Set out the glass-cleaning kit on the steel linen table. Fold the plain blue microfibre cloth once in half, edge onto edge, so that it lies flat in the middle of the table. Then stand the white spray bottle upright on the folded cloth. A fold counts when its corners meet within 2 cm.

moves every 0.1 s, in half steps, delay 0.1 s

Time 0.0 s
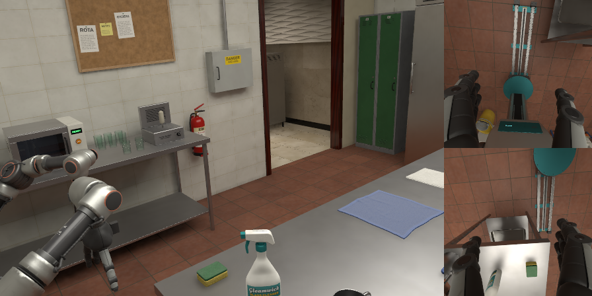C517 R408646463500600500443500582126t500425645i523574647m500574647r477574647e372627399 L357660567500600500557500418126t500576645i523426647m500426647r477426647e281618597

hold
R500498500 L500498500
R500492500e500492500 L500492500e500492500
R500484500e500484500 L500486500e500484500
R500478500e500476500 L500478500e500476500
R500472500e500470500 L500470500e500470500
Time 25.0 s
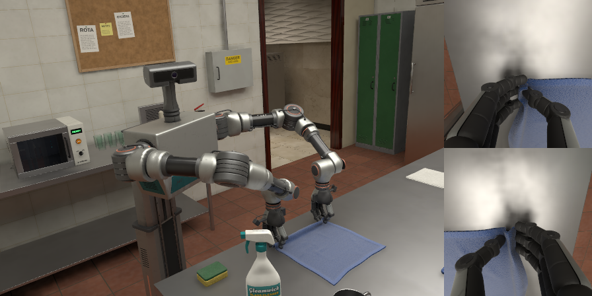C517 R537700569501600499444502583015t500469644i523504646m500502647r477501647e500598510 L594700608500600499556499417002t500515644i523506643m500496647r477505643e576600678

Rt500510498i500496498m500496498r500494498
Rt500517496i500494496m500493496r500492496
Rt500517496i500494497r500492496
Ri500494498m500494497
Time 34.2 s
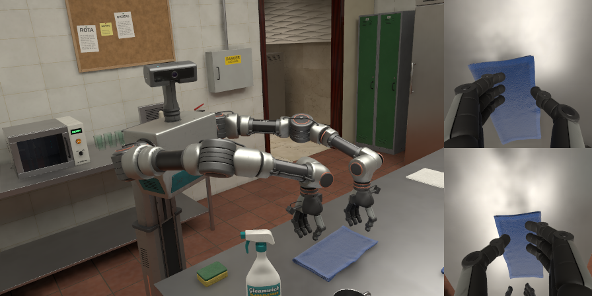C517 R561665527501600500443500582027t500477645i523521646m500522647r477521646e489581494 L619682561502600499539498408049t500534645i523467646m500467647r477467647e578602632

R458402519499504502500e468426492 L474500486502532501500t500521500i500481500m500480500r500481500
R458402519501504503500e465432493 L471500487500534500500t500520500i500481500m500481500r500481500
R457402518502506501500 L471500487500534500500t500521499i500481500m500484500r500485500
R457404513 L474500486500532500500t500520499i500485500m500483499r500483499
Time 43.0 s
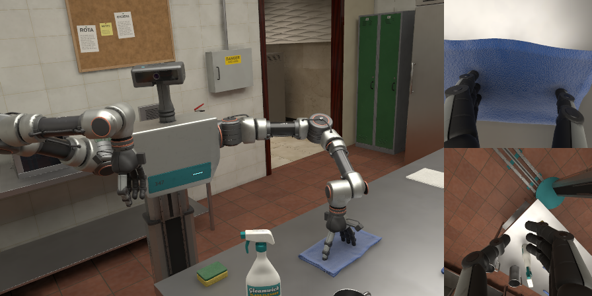C517 R426604489500600500514500599027t500477645i523521646m500522647r477521646e344552492 L594699551501600500422501437126t500576645i523426647m500426646r477426647e595602624

L557504551e498494542
L556502548500502500500
L556502548t500499501
L557502551
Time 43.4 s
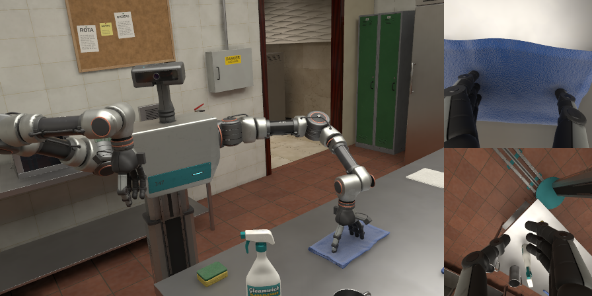C517 R426604489500600500514500599027t500477645i523521646m500522647r477521646e344552492 L606699562501600500421501438126t500575644i523427646m500426647r477426647e594601634

L557502551i500500501
L555502550500502500500
L555502550i500500501r500501500
L557502551
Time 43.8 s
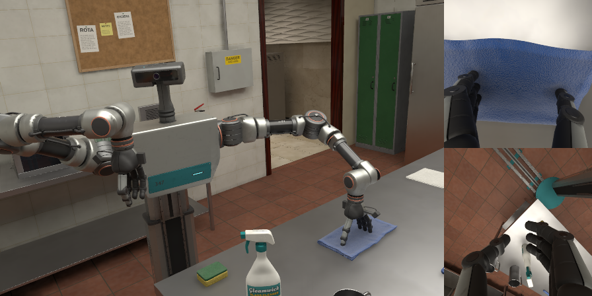C517 R426604489500600500514500599027t500477645i523521646m500522647r477521646e344552492 L618699572501600500421500439126t500576645i523426646m500426647r477426647e593602641

L556502548500502500500
L556504548
L555504550
L555502550
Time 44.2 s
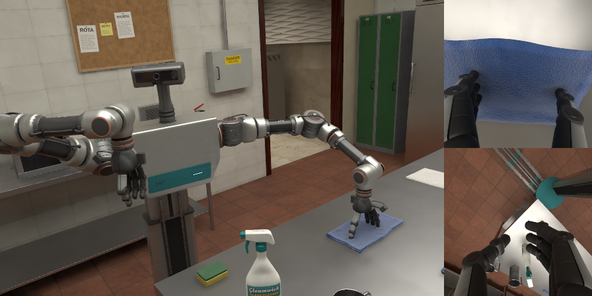C517 R426604489500600500514500599027t500477645i523521646m500522647r477521646e344552492 L630699583500600500420500440126t500576645i523426647m500426647r477427647e592602646

L557502551500502500500
L558504549
L556502548r500499500
L555502550501502498500t500498501m500501500
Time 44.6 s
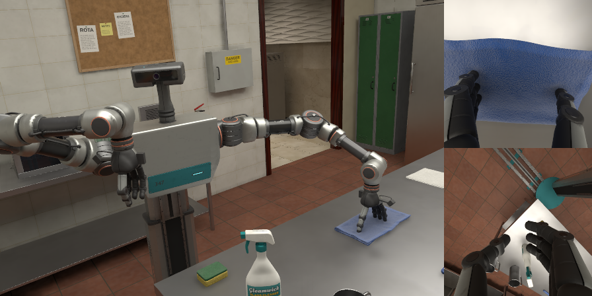C517 R426604489500600500514500599027t500477645i523521646m500522647r477521646e344552492 L642699593500600500419500441126t500576645i523426647m500426647r477426646e591603648

L555504550
L555502550500502500500
L556502548
L556504548e503510477
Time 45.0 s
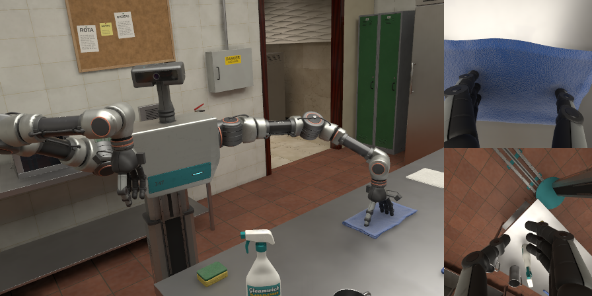C517 R426604489500600500514500599027t500477645i523521646m500522647r477521646e344552492 L653699604501600500419501442126t500576645i523426647m500427647r477426646e591605646

L553504544m500499500r500501500
L548502542501502498500
L538502534
L528502524
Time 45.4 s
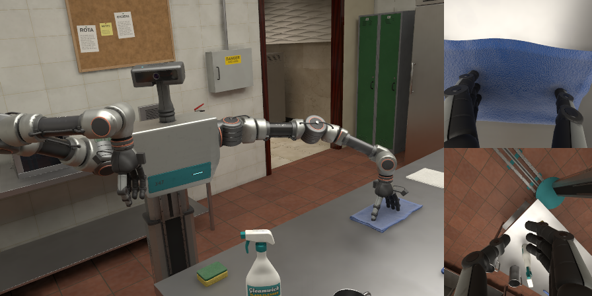C517 R426604489500600500514500599027t500477645i523521646m500522647r477521646e344552492 L663699613500600500418500442126t500575645i523426647m500426646r477426647e592608641

L518492514
L508480506
L500464500500498500500t500499500
L490452493500496500500t500501500
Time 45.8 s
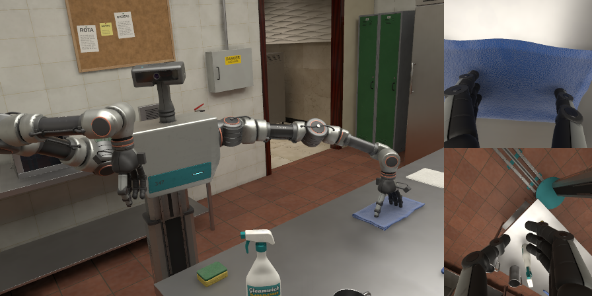C517 R427604489500600500514500599027t500477645i523521646m500522647r477521646e344552492 L668697618501600500418501443126t500575645i523426647m500426647r477426646e593610639

L483444489499492502500t500501499
L480446487499492502500
L487466491
hold
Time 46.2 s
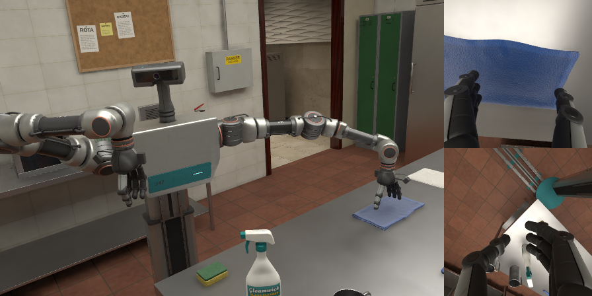C517 R426604489500600500514500599027t500477645i523521646m500522647r477521646e344552492 L665686615501600500421500439126t500575645i523426647m500426647r477426646e592603646

hold
hold
hold
hold
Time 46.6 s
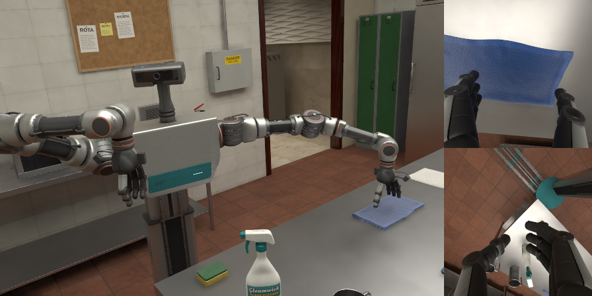C517 R427604489500600500514500599027t500477645i523521646m500522647r477521646e344552492 L665684615500600500421500439126t500575645i523426647m500426647r477426646e592602646

hold
L502500501
hold
hold
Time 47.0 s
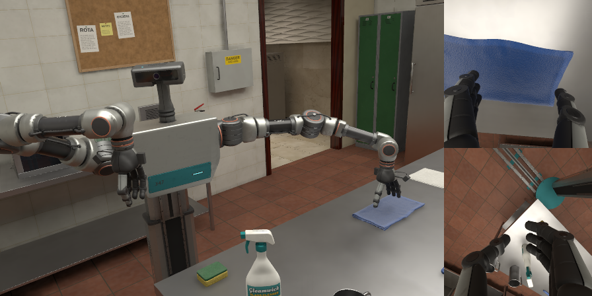C517 R426604489500600500514500599027t500477645i523521646m500522647r477521646e344552492 L665684615500600500421500439126t500575645i523426647m500426647r477426646e592602646

hold
L467482473500494500500t500497500i500503500m500503500r500503500
L436466446500488500500t500491500i500508500m500509500r500509500
L424458434500486500500t500488500i500511500m500512500r500512500
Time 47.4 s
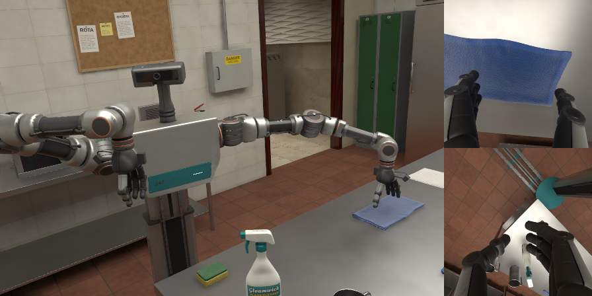C517 R427604489500600500514500599027t500477645i523521646m500522647r477521646e344552492 L662683613500600500422500437126t500575645i523427647m500426647r477427647e591601649

L421458435500484500500t500489500i500511500m500511500r500512500
L424458434499484502500t500491500i500511500m500511500r500511500
L424460434501486503500t500493500i500510500m500511500r500511500
L424460434501486503500t500494500i500511500m500511500r500512500
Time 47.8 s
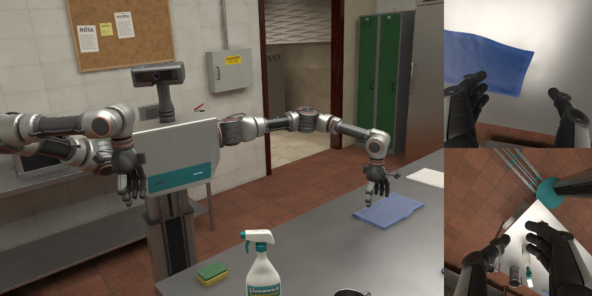C517 R426604489500600500514500599027t500477645i523521646m500522647r477521646e344552492 L646674598501600500430501429104t500562645i523440647m500440647r477441647e588599657

L423460436499486502500t500494500i500510500m500511500r500512500
L423458436499486502500t500493500i500511500m500511500r500512500
L424458434499486502500t500492500i500511500m500511500r500505500
L424460434501486503500t500491500i500504500m500504500r500505500
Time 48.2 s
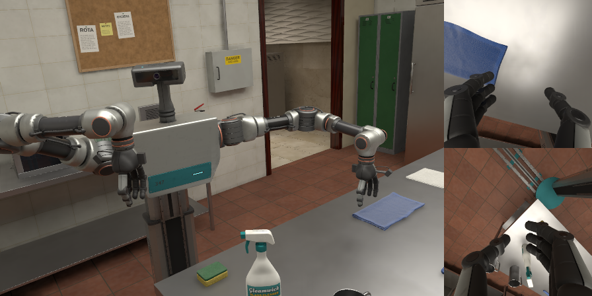C517 R427604489500600500514500599027t500477645i523521646m500522647r477521646e344552492 L629665584501600500438501422085t500556645i523452647m500453647r477455647e588598656

L424462434501486503500t500490500i500504500m500505500r500504500
Re500500500 L424460434499486502500t500490500i500503500e511482463
L424460434499486502500t500500499i500502500m500502500r500501500
L425458437499486502500t500495499i500506499m500505499r500504499
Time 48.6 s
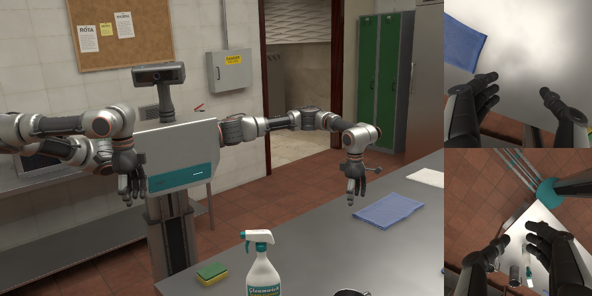C517 R427604489500600500514500599027t500477645i523521646m500522647r477521646e344552492 L613656570501600500446500416069t500546646i523459647m500460647r477460647e591595650

L423460436501486503500t500499500i500501500m500501500r500501500
L424460434502486501500t500495500
L426460435500486500500t500494500i500502500m500501500r500502500e508472438
L426460435499486502500t500497500i500499500m500499500r500499500e504466437
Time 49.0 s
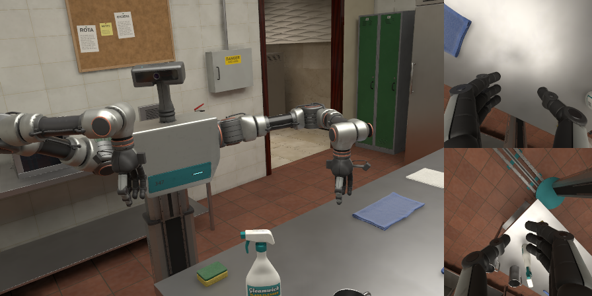C517 R427604489500600500514500599027t500477645i523521646m500522647r477521646e344552492 L596647555501600500456501410064t500543645i523461647m500462647r477462647e593591638

L425460437499486502500t500499500e501470426
L426460435500486500500i500499500e499474425
L426460435500486500500e494468422
L424462434499486502500
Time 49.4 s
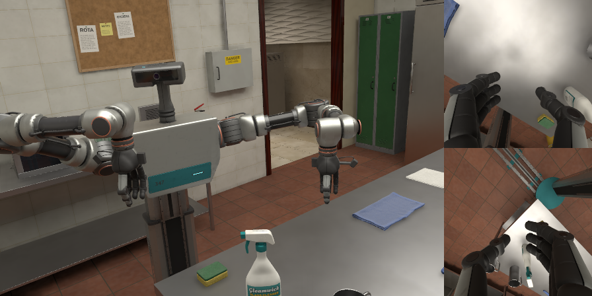C517 R427604489500600500514500599027t500477645i523521646m500522647r477521646e344552492 L580638541501600500466501406061t500540645i523461647m500462647r477462646e594584622

L424464434499486502500
L424466434499486502500
L421470435499486502500
L420476433500488500500
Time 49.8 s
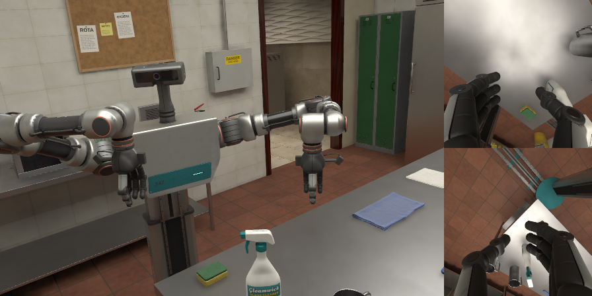C517 R427604489500600500514500599027t500477645i523521646m500522647r477521646e344552492 L563630526500600500477500403061t500540645i523461647m500461647r477461646e591578604

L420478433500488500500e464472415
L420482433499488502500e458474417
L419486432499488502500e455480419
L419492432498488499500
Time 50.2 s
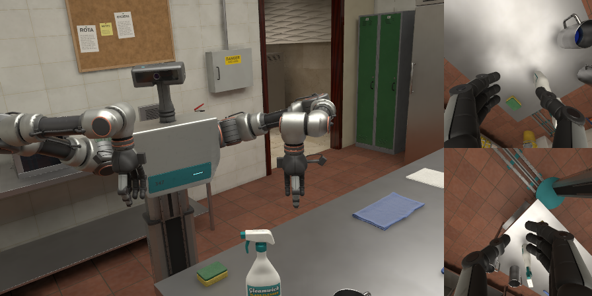C517 R427604489500600500514500599027t500477645i523521646m500522647r477521646e344552492 L545625511500600501486501401061t500540645i523461647m500461647r477461646e583572585

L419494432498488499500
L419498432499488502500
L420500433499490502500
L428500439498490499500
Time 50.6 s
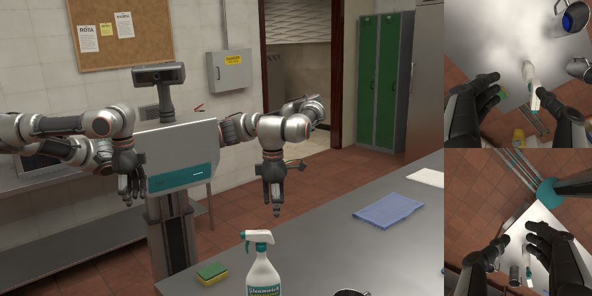C517 R427604489500600500514500599027t500477645i523521646m500522647r477521646e344552492 L527624496500600501496501400061t500540645i523461647m500461647r477461646e571569566

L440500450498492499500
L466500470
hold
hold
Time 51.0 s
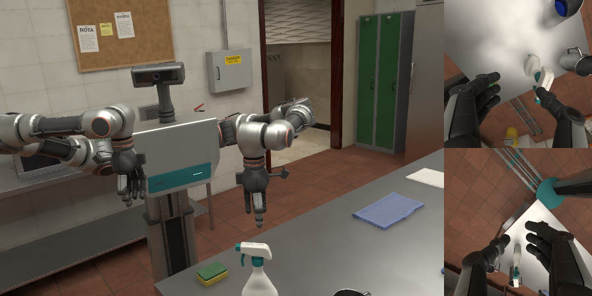C517 R426604489500600500514500599027t500477645i523521646m500522647r477521646e344552492 L515624485501600501501501400061t500540645i523461647m500461647r477461646e559569555

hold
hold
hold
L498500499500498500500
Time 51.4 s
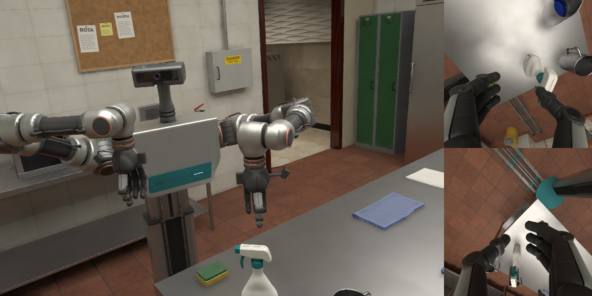C517 R427604489500600500514500599027t500477645i523521646m500522647r477521646e344552492 L515624485500600500501500400061t500540645i523461647m500461647r477461646e560569555

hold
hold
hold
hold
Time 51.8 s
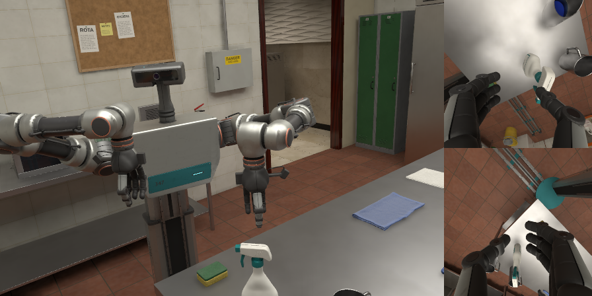C517 R426604489500600500514500599027t500477645i523521646m500522647r477521646e344552492 L515624485500600500502500400061t500540645i523461647m500461647r477461646e560569555

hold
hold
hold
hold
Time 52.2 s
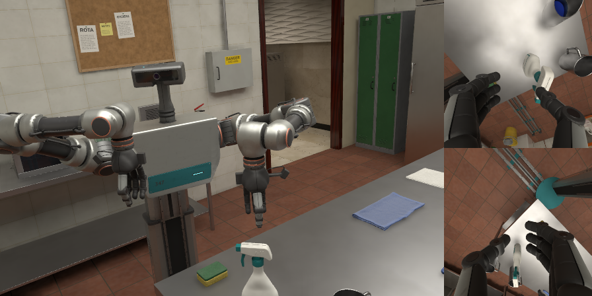C517 R426604489500600500514500599027t500477645i523521646m500522647r477521646e344552492 L515624485500600500502500400061t500540645i523461647m500461647r477461646e560569555

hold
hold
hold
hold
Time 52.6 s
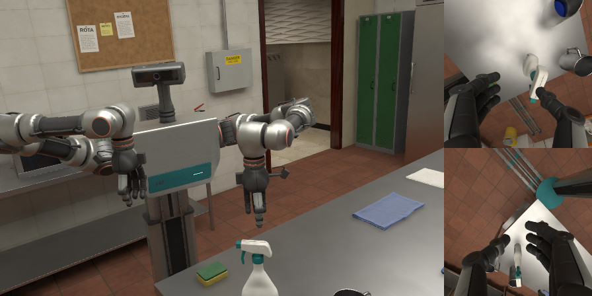C517 R427604489500600500514500599027t500477645i523521646m500522647r477521646e344552492 L515624485500600500502500400061t500540645i523461647m500461647r477461646e560569555

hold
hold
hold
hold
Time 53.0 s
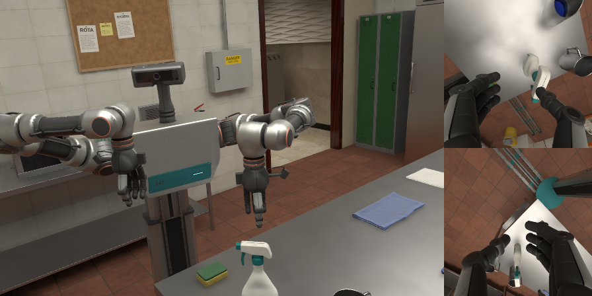C517 R427604489500600500514500599027t500477645i523521646m500522647r477521646e344552492 L515624485500600500502500400061t500540645i523461647m500461647r477461646e560569555

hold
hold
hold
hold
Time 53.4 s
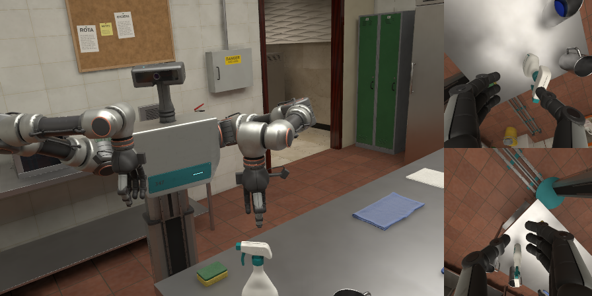C517 R427604489500600500514500599027t500477645i523521646m500522647r477521646e344552492 L515624485500600500502500400061t500540645i523461647m500461647r477461646e560569555

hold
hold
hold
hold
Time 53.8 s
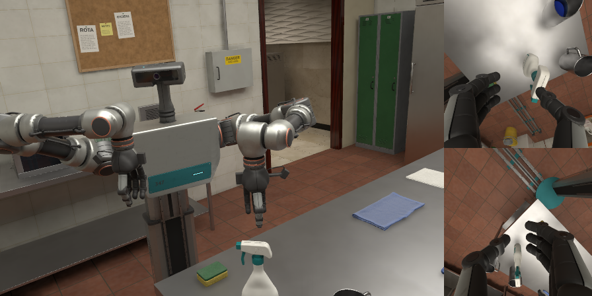C517 R427604489500600500514500599027t500477645i523521646m500522647r477521646e344552492 L515624485500600500502500400061t500540645i523461647m500461647r477461646e560569555

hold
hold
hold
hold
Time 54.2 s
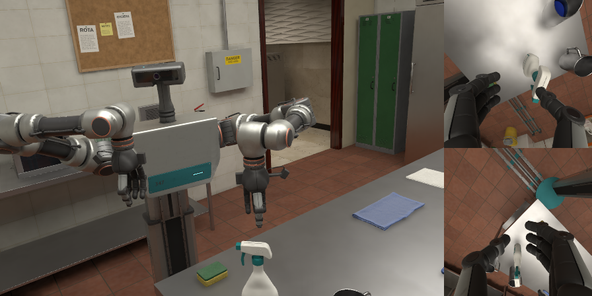C517 R427604489500600500514500599027t500477645i523521646m500522647r477521646e344552492 L515624485500600500502500400061t500540645i523461647m500461647r477461646e560569555

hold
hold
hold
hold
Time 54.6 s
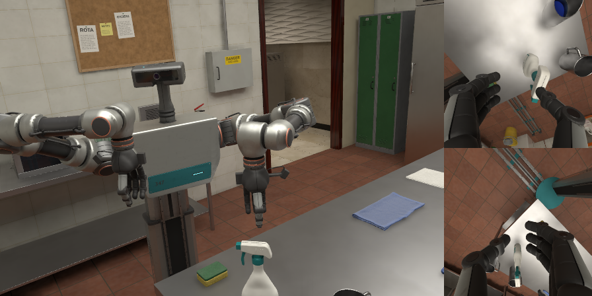C517 R427604489500600500514500599027t500477645i523521646m500522647r477521646e344552492 L515624485500600500502500400061t500540645i523461647m500461647r477461646e560569555

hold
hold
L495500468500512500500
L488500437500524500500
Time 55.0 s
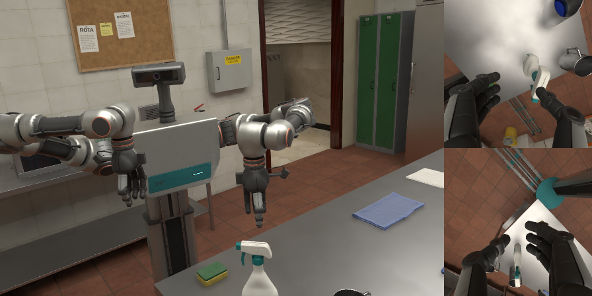C517 R427604489500600500514500599027t500477645i523521646m500522647r477521646e344552492 L515624485500600500502500400061t500540645i523461647m500461647r477461646e560569555

L485502426500528500500
L486502429500526500500
L491500457498516499500
hold
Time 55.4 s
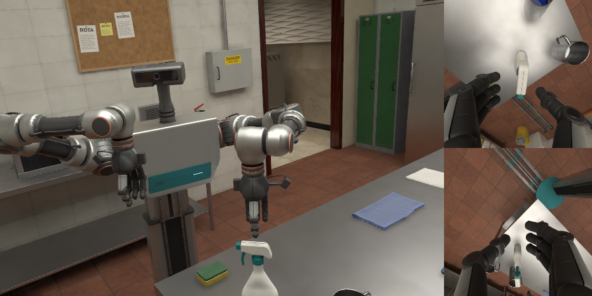C517 R426604489500600500514500599027t500477645i523521646m500522647r477521646e344552492 L513624470500600501483501401061t500540645i523461647m500461647r477461646e548572545

L502498501
hold
L500504500t500497500i500503500m500503500r500503500
L503526499500496500500t500495500i500505500m500505500r500505500
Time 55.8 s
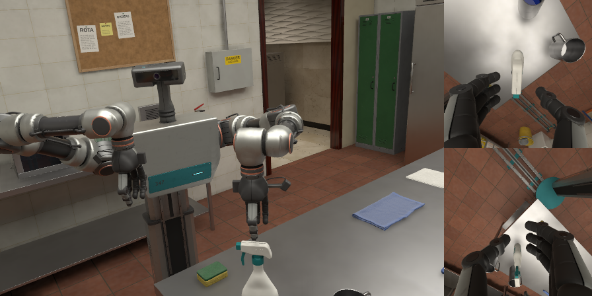C517 R427604489500600500514500599027t500477645i523521646m500522647r477521646e344552492 L513624469500600500481500402061t500540645i523461647m500461647r477461646e546572544

L507548499500494500500
L507552499500496500500t500495500i500505500m500505500r500505500
L506548501t500495500i500505500m500505500r500505500
L504544502t500495500i500505500m500505500r500505500
